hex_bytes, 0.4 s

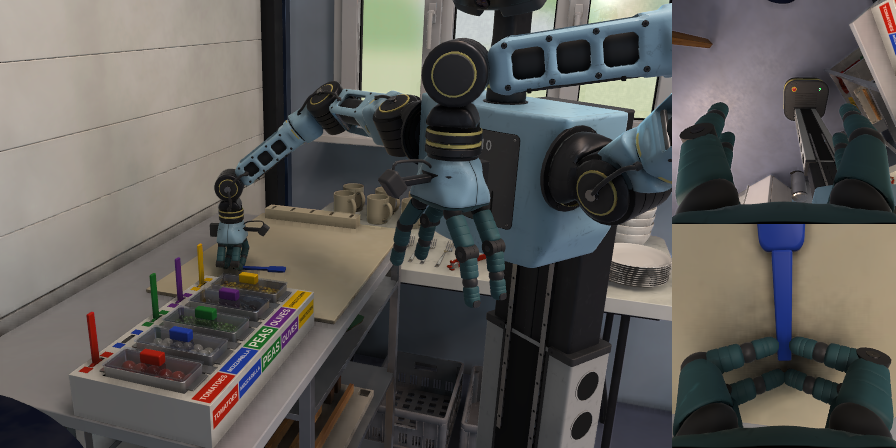R -245 617 1474, 0 100 0, -10 0 -100, 8, tips 19 -12 108, 19 12 108, -19 7 108, -19 -7 108. L 127 281 680, 0 100 0, -51 0 86, 112, tips 19 66 131, 19 -66 131, -19 -66 131, -19 66 131. Base. Camera 619, 0 32 95, 100 -1 0

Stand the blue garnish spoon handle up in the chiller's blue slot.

8027FB7DB800800800F9D80080D7F98008008008007F07F68008107F67FF8067FF800800800000800800800800800800800800800800800800800800800
